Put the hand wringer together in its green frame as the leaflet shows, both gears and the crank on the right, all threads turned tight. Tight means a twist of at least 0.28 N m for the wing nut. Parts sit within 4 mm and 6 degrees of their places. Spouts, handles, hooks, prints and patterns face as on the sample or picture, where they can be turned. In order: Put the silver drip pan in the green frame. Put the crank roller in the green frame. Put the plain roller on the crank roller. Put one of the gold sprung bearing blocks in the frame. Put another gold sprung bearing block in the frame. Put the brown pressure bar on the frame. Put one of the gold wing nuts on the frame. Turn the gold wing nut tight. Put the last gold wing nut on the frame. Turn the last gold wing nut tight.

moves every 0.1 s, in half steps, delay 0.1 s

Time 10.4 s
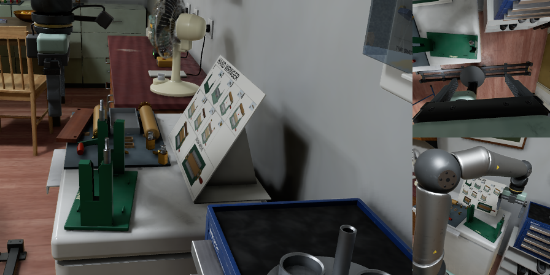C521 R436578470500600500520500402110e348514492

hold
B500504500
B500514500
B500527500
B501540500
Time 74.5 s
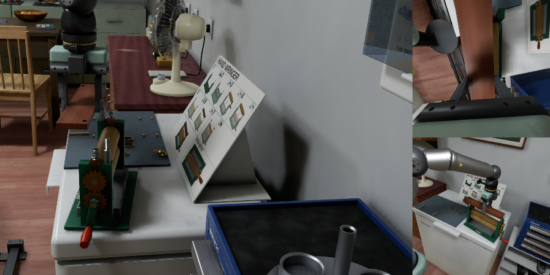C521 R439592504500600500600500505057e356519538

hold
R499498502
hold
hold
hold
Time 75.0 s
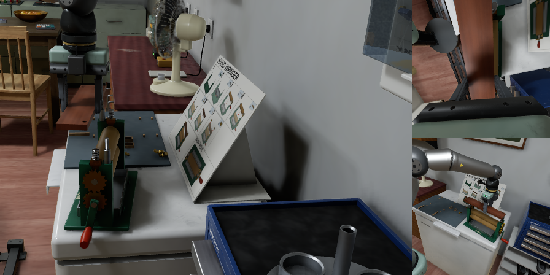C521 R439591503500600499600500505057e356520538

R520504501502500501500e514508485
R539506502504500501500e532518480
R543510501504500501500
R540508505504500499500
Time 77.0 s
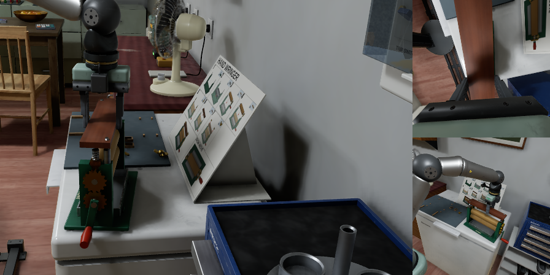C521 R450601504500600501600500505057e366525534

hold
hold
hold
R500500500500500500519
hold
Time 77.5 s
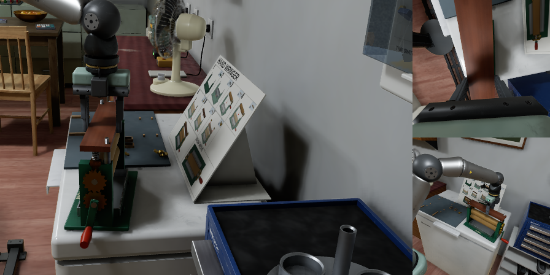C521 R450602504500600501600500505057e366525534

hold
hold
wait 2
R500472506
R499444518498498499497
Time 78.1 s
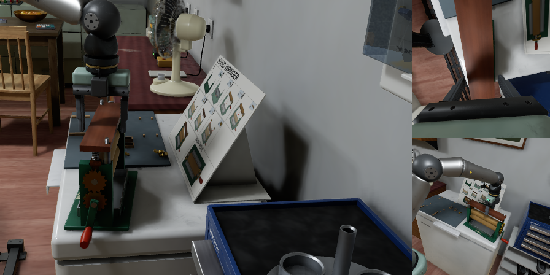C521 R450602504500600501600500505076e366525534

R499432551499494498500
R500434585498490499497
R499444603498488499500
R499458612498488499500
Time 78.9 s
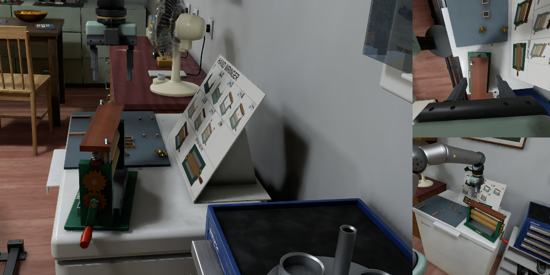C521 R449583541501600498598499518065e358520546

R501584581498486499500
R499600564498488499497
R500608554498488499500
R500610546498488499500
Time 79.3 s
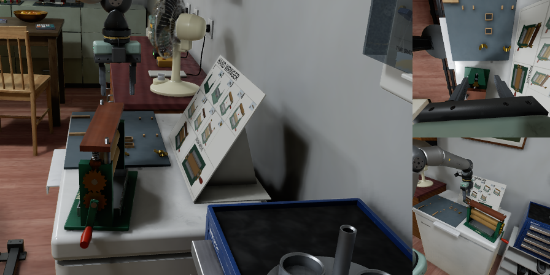C521 R449600559502600496596499527059e361521551

R501610544498488499500
R501606542498490499496
R499590535498492499500
R499568527498494499500
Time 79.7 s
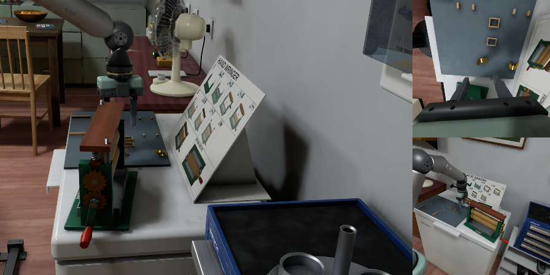C521 R449625569502600494593500536055e370525554

R500534515499496498500
R499510504
hold
hold
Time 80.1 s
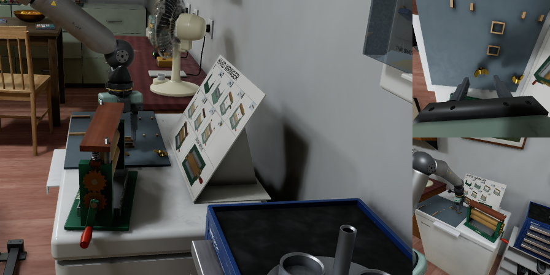C521 R449634573503600493592500539055e374527555

hold
hold
R502526501501502502500
R504550499
R505552497
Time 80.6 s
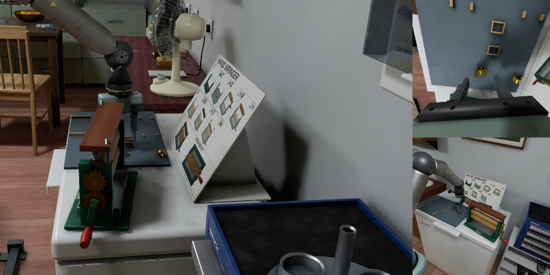C521 R449636573503600494592500538055e375528555

R501538498
R501522498
R501508498
hold
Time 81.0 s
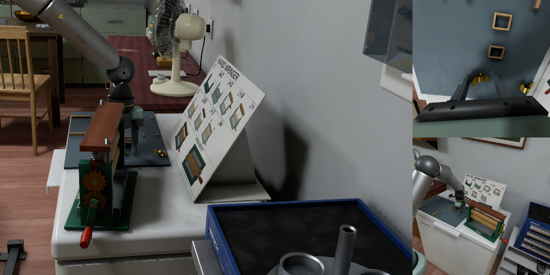C521 R450645573502600494593500538055e379532556

hold
R500500500500500500494
hold
R500500500500500500494
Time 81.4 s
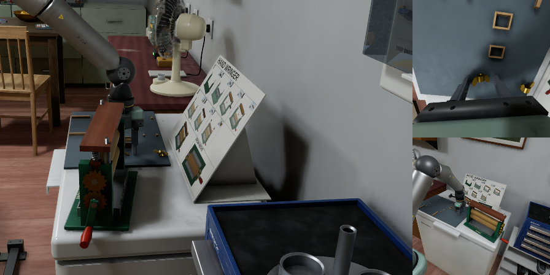C521 R450645572502600494592500538049e379532556

hold
R500500500500500500494
hold
R500500500500500500494
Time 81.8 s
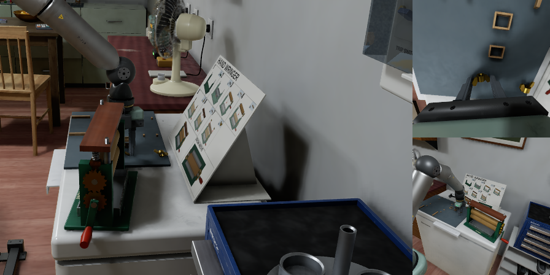C521 R450645572502600494592500538040e379532556

hold
R500500500500500500494
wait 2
R498468499498500499500
R499434496490500497500
R498414483468500487500
R501408473446500479500
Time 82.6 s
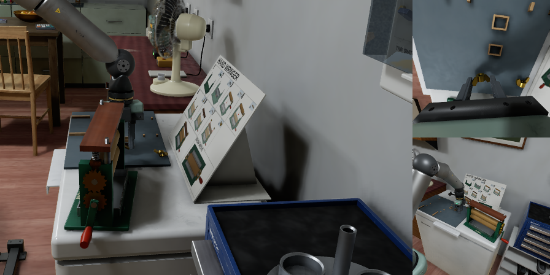C521 R450638572503600491592500538039e376529556

R499400471434500474500
R500398469431502473500
R498400468431502473500
R498406468431502473500
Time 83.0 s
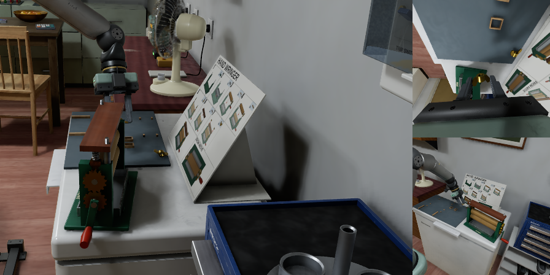C521 R449617565520583449593501537039e364523567

R498412468433500472500
R495420465435500472500
R482432443434502474500
R473446422434502474500
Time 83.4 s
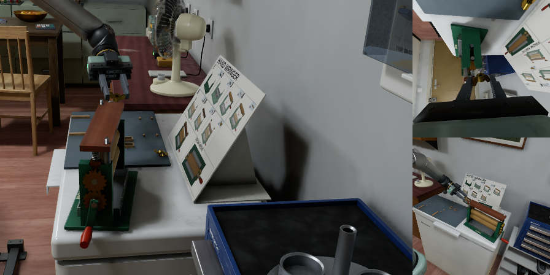C521 R449597558533543416593500537039e360523574

R471464424440500478500
R476482442451500481500
R488494468472500488500
hold
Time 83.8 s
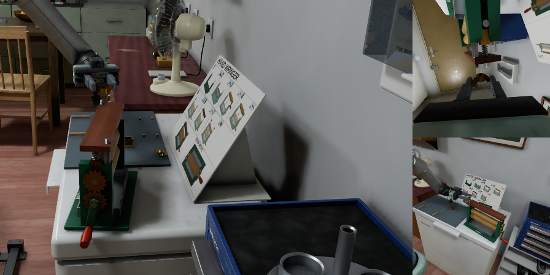C521 R443589543536497407593500536039e362525577

R498500499
hold
hold
R501508498
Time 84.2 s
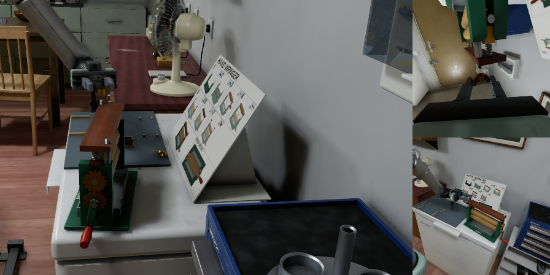C521 R442589542536493407593500536039e363525578

R501516496501500498500
R501516496
R501510498
R501510498
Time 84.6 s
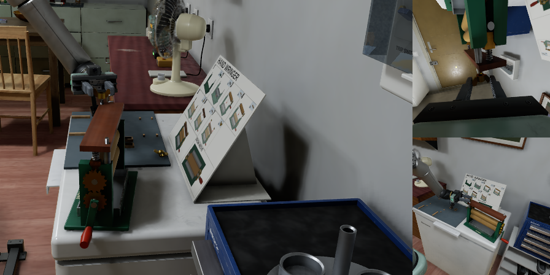C521 R443591541536493407593499536039e365526578

R501510498
hold
hold
hold
R500500500500500500520
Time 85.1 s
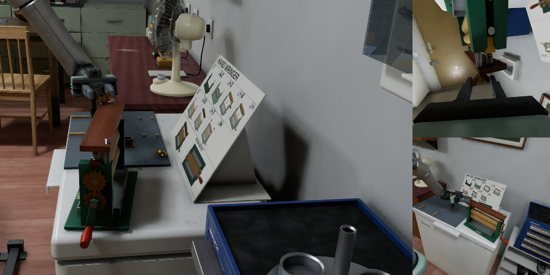C521 R443593541536493407593499536039e366527579

hold
hold
hold
R500502500513500506500
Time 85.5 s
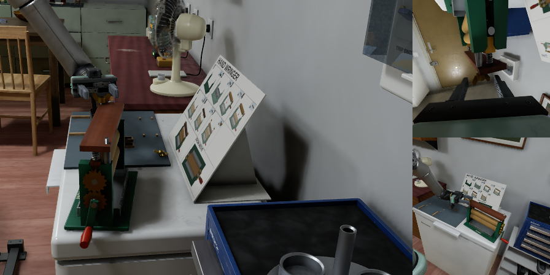C521 R443593541536493407593499536059e366527579

R500508500535500516500
R499510498550500522500
R498508499556500523500
R500506500558500522500
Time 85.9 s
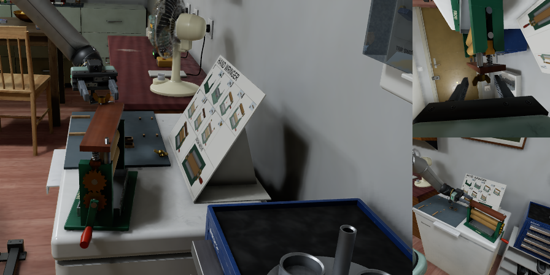C521 R443594540535524409593500536059e359522573

R500502500556500521500
R500502500556500521500
R500500500556500521500
R501500498556500521500
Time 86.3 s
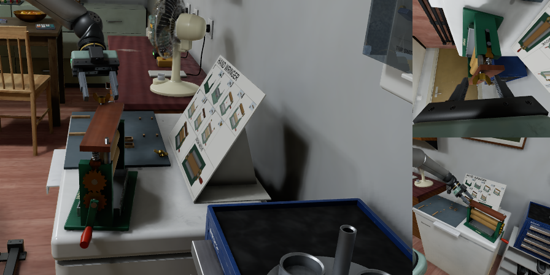C521 R442595541527565429593500536059e349517563

R501502496558500522500
R502502494558500522500
R503502495556498521500
R504504493556498521500
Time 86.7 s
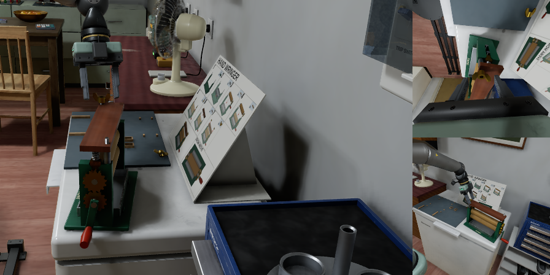C521 R443595540514592464593500536059e347516556

R505506491558500524500
R489506480545500518500
R459506466521500508500
R450504470
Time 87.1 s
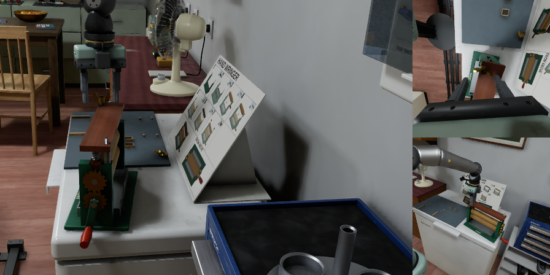C521 R441596536500600499593500536059e354518551

R474502487
hold
R500500500
hold
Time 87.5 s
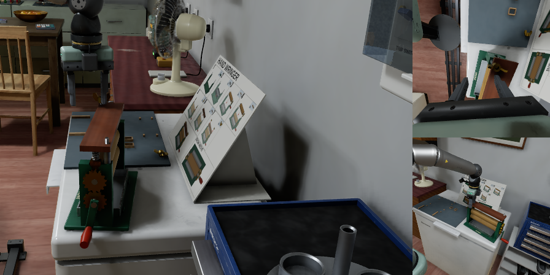C521 R436597533500600500593500536059e350516550

hold
R475500510502508501500
R451500522502516501500
R455500546500520500500
R478502567500520500500
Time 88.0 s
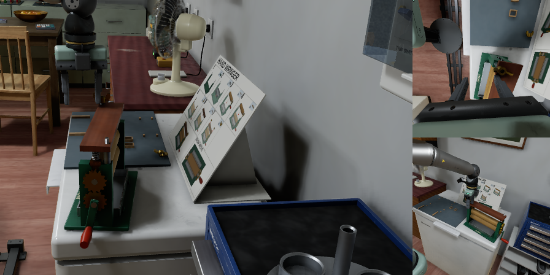C521 R431597535500600500595500530059e344515550

R508502564500520500500
R533500548500520500500
R549500519501520502500
R548500490502520501500
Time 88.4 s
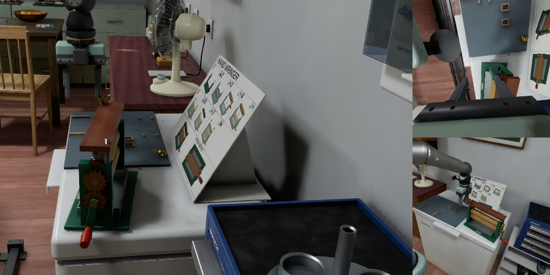C521 R431597547500600500599500514059e344515552

R530500458500522500500
R507502442500522500500
R480502449501520498500
R458500472500520500500
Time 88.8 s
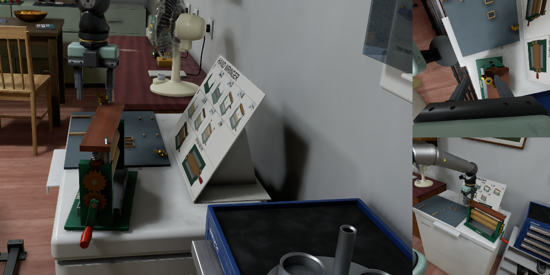C521 R438597541500600500600500498059e351517551

R448498507500520500500
R458500534500520500500
R482500559500520500500
R510500571499522502500
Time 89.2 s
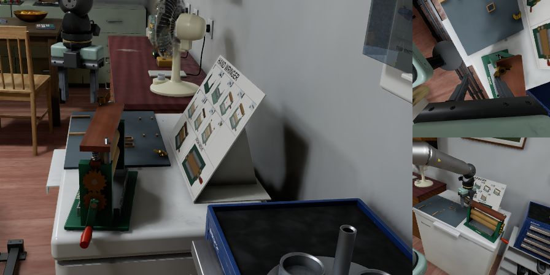C521 R429597541500600501598500482060e342514551

R535502555499520502500
R550502528500520500500
R552500493500520500500
R539500469500520500500
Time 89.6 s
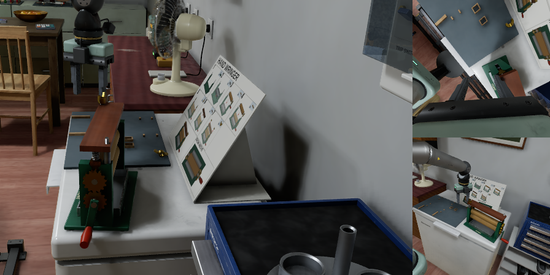C521 R435597552500600500594500466059e347516554

R509500451501520498500
R480500445501520498500
R458500464500520500500
R452502495500522500500
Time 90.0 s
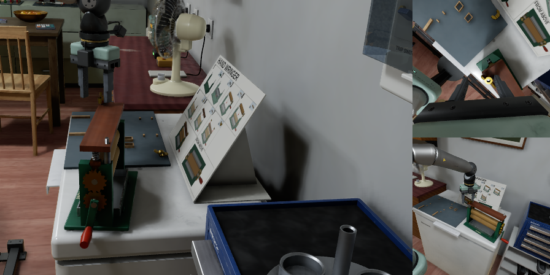C521 R437597543500600500588500452059e350516552

R459500528500522500500
R476500550500520500500
R513500561500520500500
R540500558500520500500
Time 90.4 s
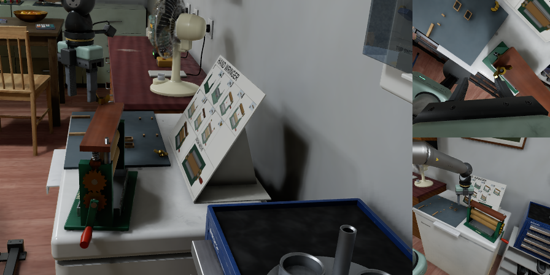C521 R429597547501600500579500438060e342514553

R557502534500520500500
R558500501502520501500
R543500470502520501500
R519502453500520500500
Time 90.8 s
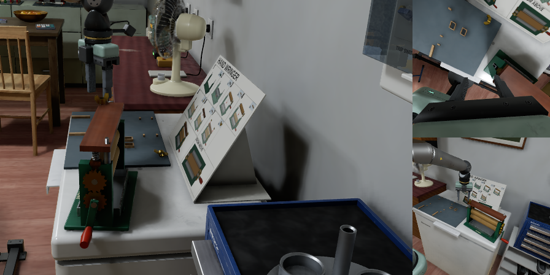C521 R440597554500600500568500426059e352517555

R484500452500520500500
R457500460500520500500
R447500488498520499500
R454500519500520500500
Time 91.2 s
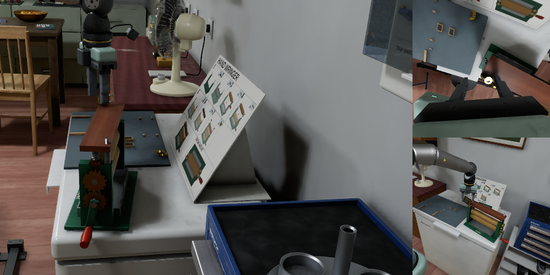C521 R438598545500600501555501417059e350517553

R477500546500520500500
R504500555500522500500
R539502550500520500500
R564502534500520500500
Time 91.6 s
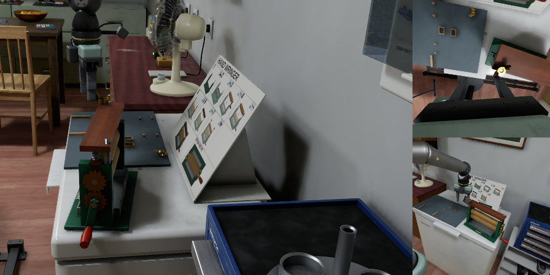C521 R433597552501600500541500409060e345515554

R565500503502520501500
R550500474502520501500
R523500452500520500500
R496502451500520500500
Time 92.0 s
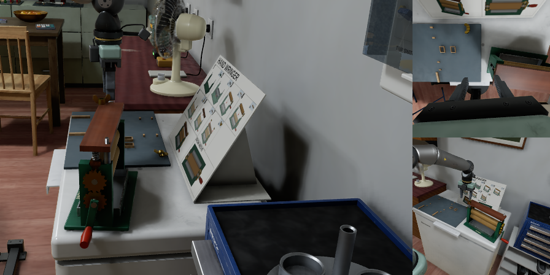C521 R445598554500600500526500403059e357519556

R464500464501520498500
R445500481499520498500
R458500493498512499500
R486500498
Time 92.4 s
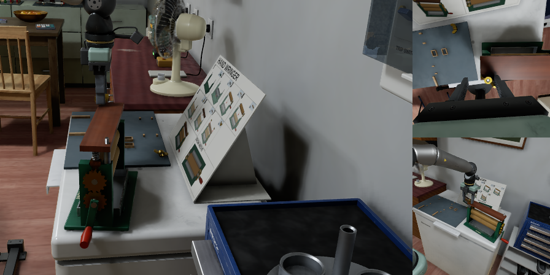C521 R439598546501600500510500401059e351517554

hold
hold
hold
hold
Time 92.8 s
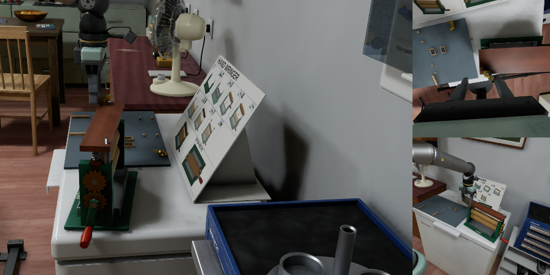C521 R438598546500600500509500400059e350516554

R514502487502500501485
R528504474501500502481
R524506481
R511502497
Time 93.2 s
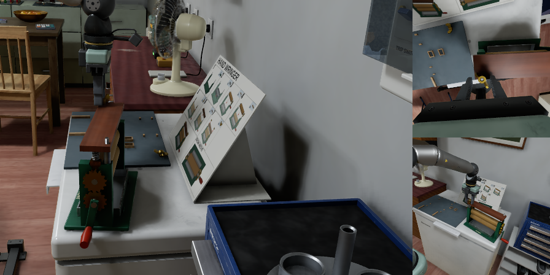C521 R441598543499600500509500400040e354518554

hold
hold
R500500500500500500460
hold
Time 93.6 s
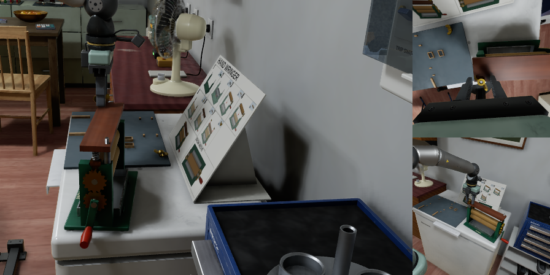C521 R442598543499600500509500400026e355518554

hold
hold
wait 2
R500500500500520500500
R500500500498540499500
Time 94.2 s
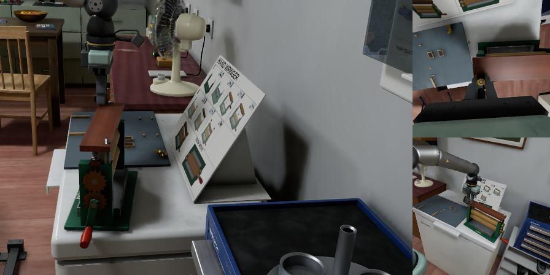C521 R442598543499600500507500400016e355518554

R500500500498544499500
R500500500500544500500
R500500500500546500500
R500500500500546500500
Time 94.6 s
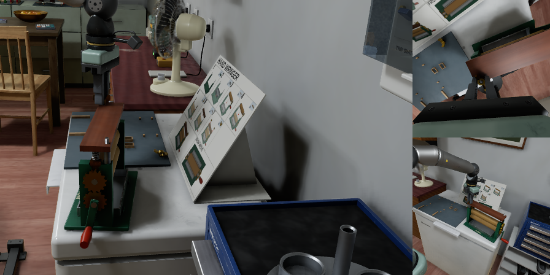C521 R442598543499600500473500404016e355518555

R500500500500544500500
R500500500500544500500
R500500500500546500500
R500500500500546500500
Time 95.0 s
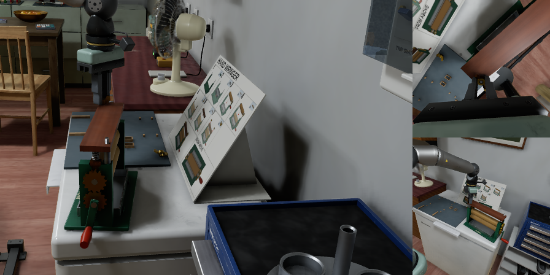C521 R442598543499600500442500418016e355518555

R500500500500546500500
R500500500500546500500
R500500500500536500500
R500500500500492500500
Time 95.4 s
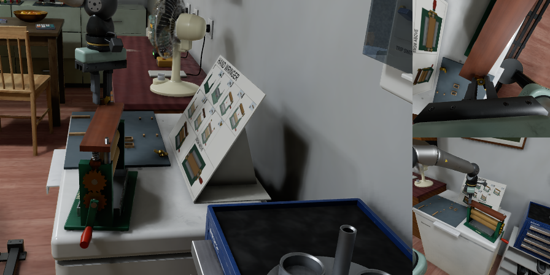C521 R442598543499600500419500441017e355518556

hold
hold
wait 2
R500500500500500500534
hold
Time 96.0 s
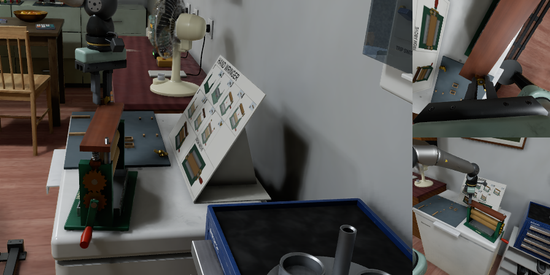C521 R442598543500600500423500436016e355518556

hold
hold
hold
hold
R506470508500502500500
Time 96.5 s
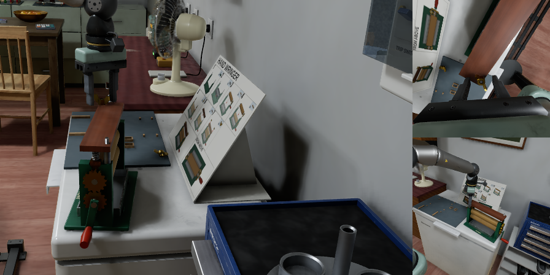C521 R442598543500600500423500436050e355518556

R518440519500504500500
R546438545500510500500
R574454573500516500500
R586480587500518500500
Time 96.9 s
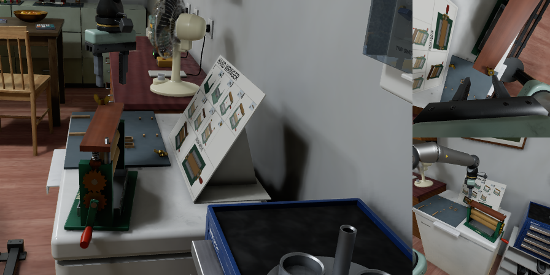C521 R449587550500600500420500440050e358519558

R584508587500518500500
R573554575500520500500
R557594559500522500500
R542612542501522498500
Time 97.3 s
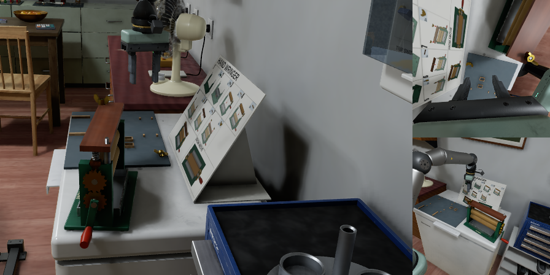C521 R466594567499600500412499453050e375529565

R533622532501520498500
R526624528501518498500
R524620525501518498500
R522602520500516500500
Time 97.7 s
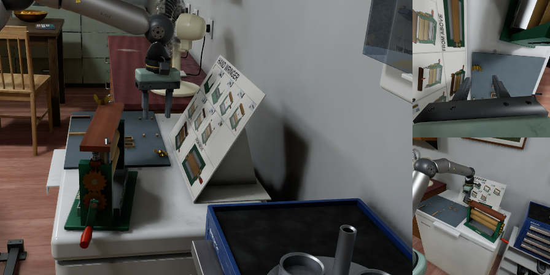C521 R473620575500600500406500467050e385538571

R516578517500512500500
R508542508
R501512502501502498500
hold
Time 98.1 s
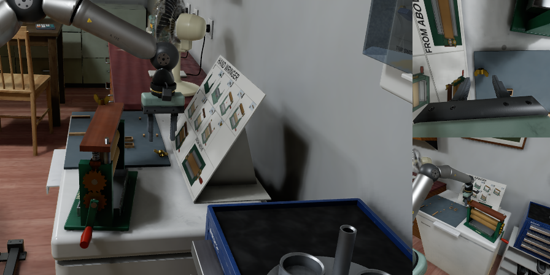C521 R476634577500600500403500474050e391546575

hold
hold
R499526502500500500506
R499550502499502502500
R499552502
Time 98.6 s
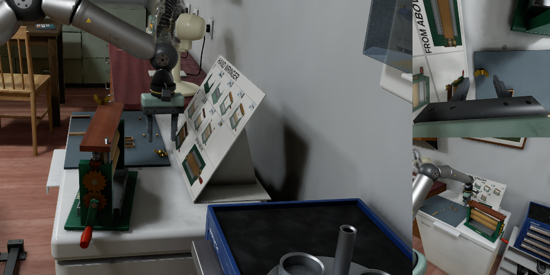C521 R476636578500600500403500475056e391546575

R500538500
R500522500
R500510500
hold
